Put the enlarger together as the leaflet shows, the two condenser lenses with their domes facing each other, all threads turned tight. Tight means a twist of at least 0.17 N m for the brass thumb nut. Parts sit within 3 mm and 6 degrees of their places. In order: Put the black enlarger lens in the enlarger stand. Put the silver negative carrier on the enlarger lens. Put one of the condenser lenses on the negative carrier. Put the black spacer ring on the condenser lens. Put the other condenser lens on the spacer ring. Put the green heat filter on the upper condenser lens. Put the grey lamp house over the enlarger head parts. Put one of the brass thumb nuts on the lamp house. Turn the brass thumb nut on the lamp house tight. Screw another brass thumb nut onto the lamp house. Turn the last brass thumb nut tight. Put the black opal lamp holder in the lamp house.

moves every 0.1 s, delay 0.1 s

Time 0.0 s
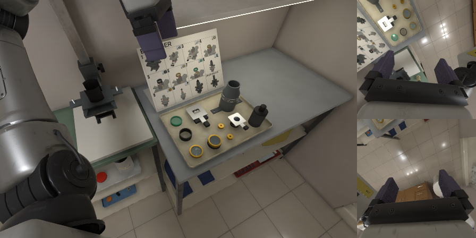C551 R586536275499599516598498520094e568520194 L492547334527596490480495402094e403533342 E565551

hold
R500498500 L500498500
R500495500e500495500 L500495500e500495500
R500489500e500489500 L500489500e500489500
R500484500e501483499 L500484500e500484501
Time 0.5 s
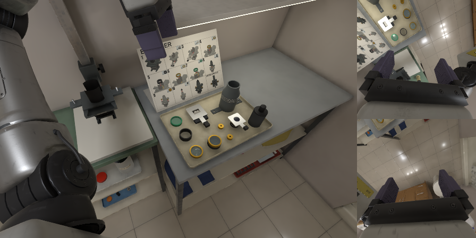C551 R586535275499599516598498520094e568520194 L492546334527596490480495402094e404532342 E565551

R500479500e500479500 L500479500e500479500
R500475500e499477501 L500475500e500475499
R500474500e498477502 L500474500e500475498
R500476500e499478501 L500477500e500477499
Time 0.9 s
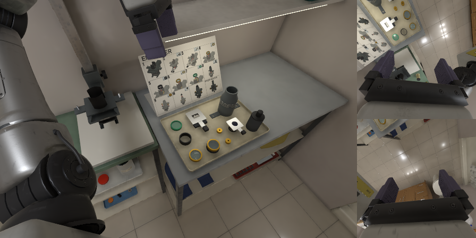C551 R588532277499599516598498520094e570518196 L493542335527596490481495402094e405530342 E565551

R500477500e499478501 L500477500e500478500
R500478500e499478501 L500477500e500478500
R500480500e500479500 L500479500e500479500
R500479500e500479500 L500480500e500479500
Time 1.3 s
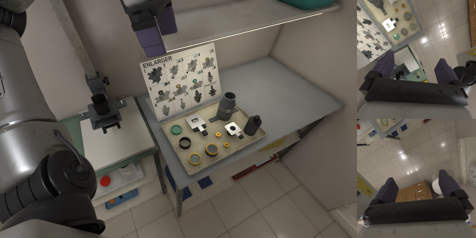C550 R584529277499599516598498521094e566515197 L489540335527596491482495402094e401527341 E565551

R500480500e501479500 L500480500e500480501
R500479500e500479500 L500479500e500479501
R500480500e501480500 L500480500e500480500
R500479500e500479500 L500480500e500479500
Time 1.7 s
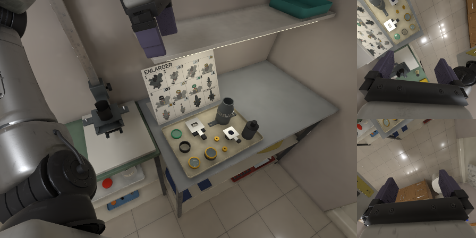C551 R586533277499599516598498520094e567519197 L491544336527596490481495402094e403531344 E565551

R500479500e500478500 L500479500e500479500
R500479500e500479500 L500479500e500479500
R500479500e500479500 L500478500e500479500
R500479500e500479500 L500478500e500478500
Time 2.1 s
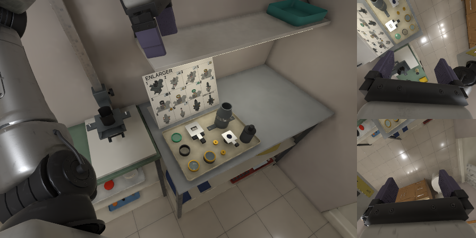C551 R587532278499599516598498520094e568519197 L492543337527596490480495402094e404531345 E565551

R500479500e500479500 L500480500e500479500
R500479500e500479500 L500480500e500479500
R500479500e500479500 L500479500e500479501
R500482500e502480499 L500482500e500481502
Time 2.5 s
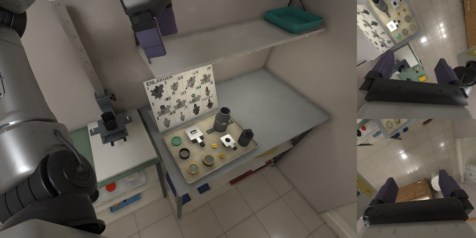C551 R588530278499599516598498520094e568516197 L493541337527596490480495402094e405528344 E565551

R500488500e503483497 L500488500e500486503
R500493500e502490498 L500493500e500491502
hold
hold
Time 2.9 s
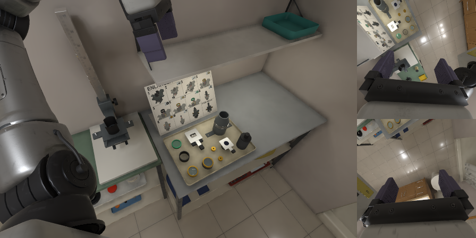C551 R587535278499599516598498520094e569519196 L492546336527596490481495402094e404532344 E565551

hold
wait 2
B501500501
B503500506
B506500513
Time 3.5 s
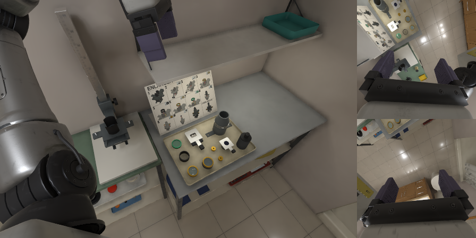C550 R587533277499599516598498519094e568517196 L492544337526596490480495402094e404530345 E565551

B509500520
B513500527
B517500534
B520499541
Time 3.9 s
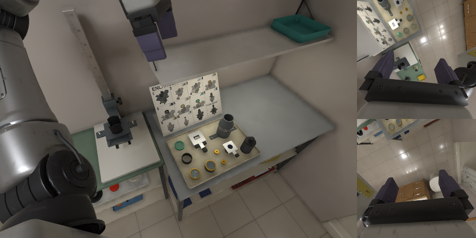C551 R591531280499599516598498521094e573516199 L496542339527596490481495402094e408528346 E565551

B524498547
B528498553
B532496559
B534494564
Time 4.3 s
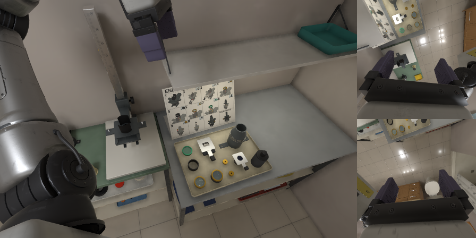C551 R588534279499599516598498522094e572518197 L492545336527596491483495402094e404531342 E565551

B538492569
B541489573
B543485576
B545482579
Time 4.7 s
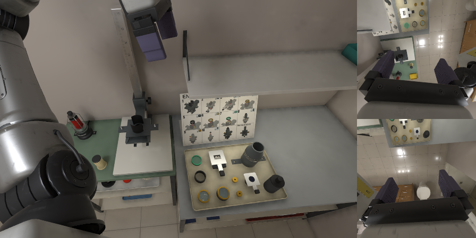C550 R591536282498599516597498523094e575520200 L495547338527596491484495401094e406533343 E565551

B546479582
B546476584
B546472586
B545469587
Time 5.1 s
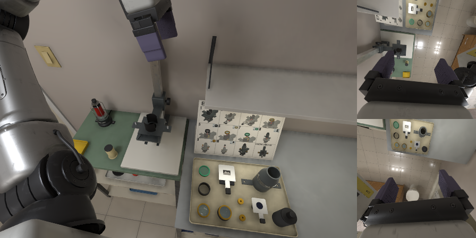C552 R589529279498599516597498523094e573513197 L492540335527596491483495401094e404526340 E565551

B542466586
B539463586
B537462585
B533461583
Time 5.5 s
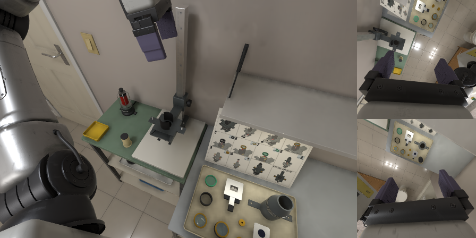C551 R588535276498599516597498522094e571520195 L491546333527596491483495402094e403533338 E565551

B529460581
B526461578
B522462575
B517464570
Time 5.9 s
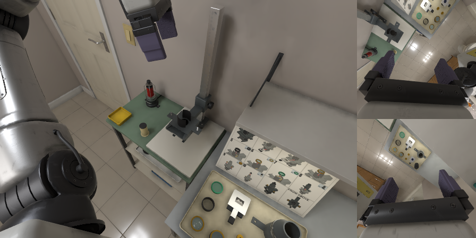C550 R588533279499599516598498521094e571517198 L492544337527596490482495402094e404530343 E565551

B514467566
B512469561
B509472556
B506475550
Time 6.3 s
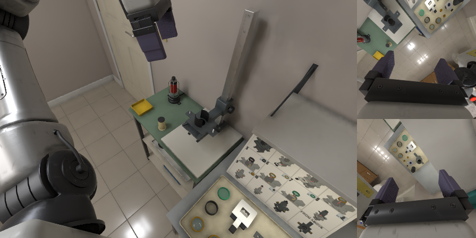C550 R586534277499599516598498521094e568518196 L490545335527596491482495402094e402531342 E565551

B505479544
B504482537
B502486530
B501489524
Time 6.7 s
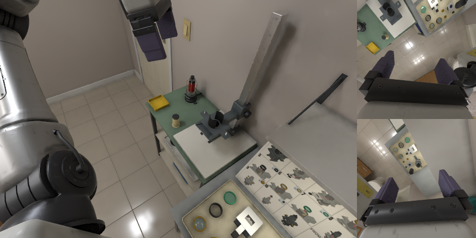C551 R589536273499599516598498521094e571521191 L493547331527596491482495402094e404534337 E565551

B501493517
B501496509
hold
hold
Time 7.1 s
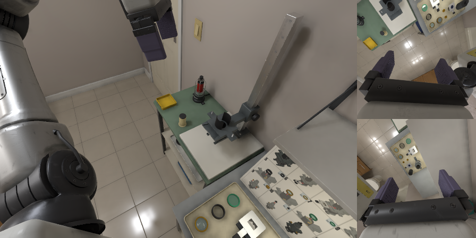C551 R586530274499599516598498520094e567515193 L491541333527596490480495402094e403527342 E565551

E499500
E484506
E456516
E421529
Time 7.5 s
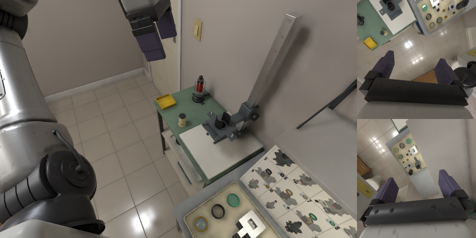C551 R586530274499599516598498520094e567515193 L491541333527596490480495402094e403527341 E564551

E393539
E380544
E386542
E409534
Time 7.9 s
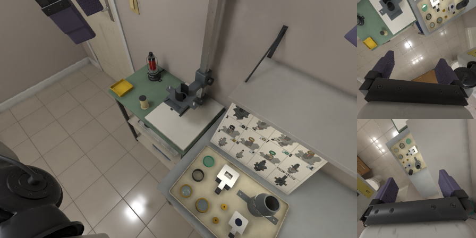C559 R567534303494599515586498551094e576518220 L458545328528596500514495401094e372531307 E543559

E444521
hold
hold
hold
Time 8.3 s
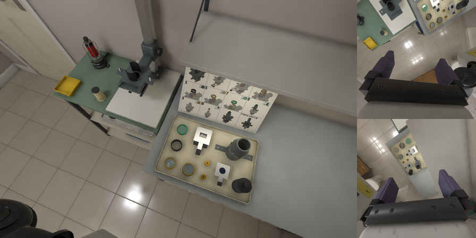C565 R537531325489599512563498578094e575515251 L426542310527596509548495412094e353528260 E525566

hold
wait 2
L500500501
L501501502500500499500
L503504503500501497500
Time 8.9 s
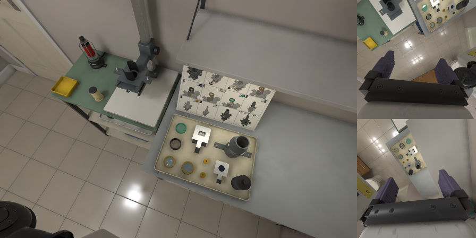C566 R535530326489599512561498579094e574515253 L425541309527596510549495413094e353527258 E524566

L506508506500503495500e498506504
L508512509500505493500e498508505
L511516512500505490500e497513508
L515519514500506487500e496517510
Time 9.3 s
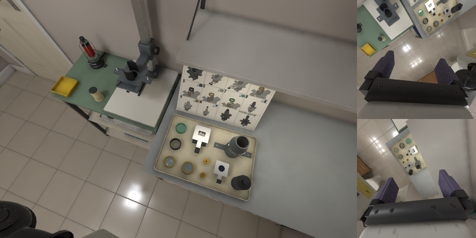C566 R535531326489599512561498579094e574515253 L428546312535593508544491411094e352530259 E524566

L518522516501507485500e496520512
L520525519501507483500e496524514
L523528520502507481500e496527515
L525530520503506479500e497530515
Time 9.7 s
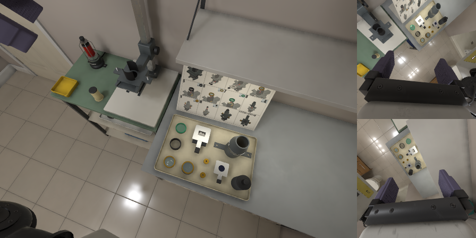C566 R535530326489599512561498579094e574515253 L436555319556583504532483407094e351538264 E524566

L527532521504504477500e498534516
L529534521504503477500e499538517
L530536521505501477500e501539517
L530538520505498477500e502543516
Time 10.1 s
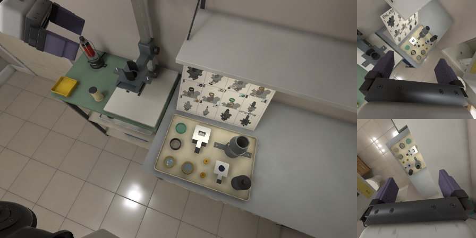C566 R535530326489599512561498579094e574515253 L447569328580560504520480404094e350552271 E524566

L530539519506495477500
L531541518507493478500
L530545515506491481500e509545513
L529547512505488483500e511545511
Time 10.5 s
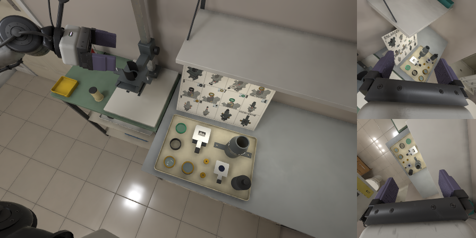C566 R535530326489599512561498579094e574515253 L460586336594531514521482404094e352570278 E524566

L527548509505486486500e512542509
L525551504504485490500e514542507
L525552499503484493500
L524553494502483496500e517542504
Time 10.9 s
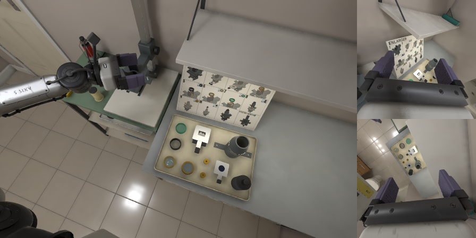C566 R535530326489599512561498579094e574515253 L471607339593512534536482408094e357589282 E524566

L522553490501483499500e519542502
L519552485500485502500e519538500
L518549481500486504500e520534500
R500500501 L517546478499487507500e520531500
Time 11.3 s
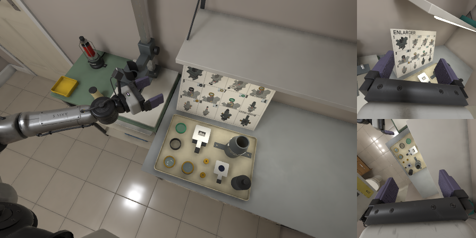C566 R535530326489599512561498579094e574515253 L480629334583511555556484419094e365607283 E524566

L515543475498489508500
L513539474498491509500
L511535473498492510500
L510530474498493510500e517520498
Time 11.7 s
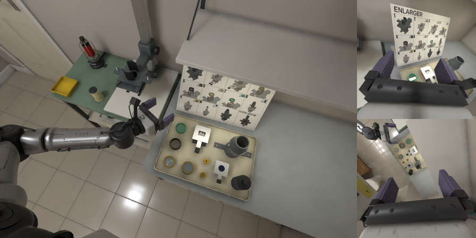C566 R535530327489599512561498579094e574515253 L486647323571521567570490429094e373620281 E524566

L508525476498495509500e515516499
L506520478498496508500e513514498
L505516481498497506500e510512497
L504512485498498505500
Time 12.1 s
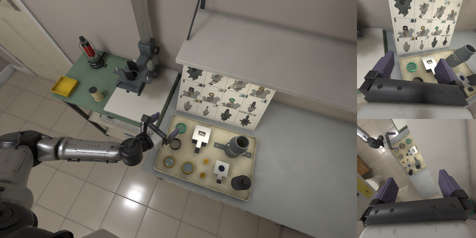C566 R535530327489599512561498579094e574515253 L490657313563532571576497435094e380627280 E524566

L502509490499499504500
L501505495
L500502498500500501500
hold
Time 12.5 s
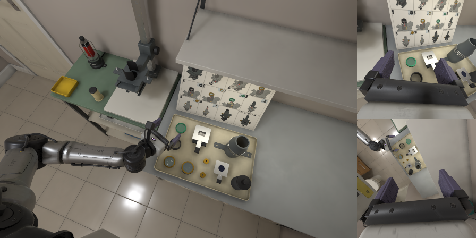C566 R535530327489599512561498579094e574515253 L490660310560535572577500436094e382630279 E524566

hold
L501500500500500500460
L504501497500499500460
L509504492499498500460
L516508485498497501500
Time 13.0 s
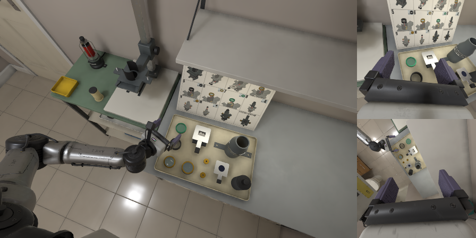C566 R535530327489599512561498579094e574515253 L491660309560535572577500436094e383631279 E524566

L523511479498495501460
L530513472498494501468
L534515468497493501500
L536516467497493502500
